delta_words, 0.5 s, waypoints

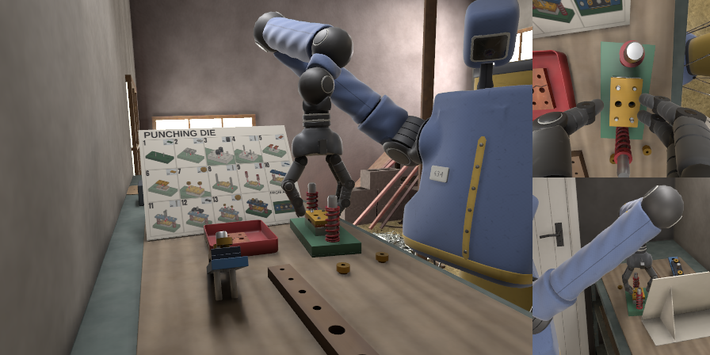R 111 193 805, 1 100 0, 99 -1 14, 56, tips 0 -40 176, 15 38 178, -15 39 178. Camera 281, 0 15 99, 100 3 0

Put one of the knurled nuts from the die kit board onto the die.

R right 1 up 57 near 1 close 22t500511500i500489500m500489500
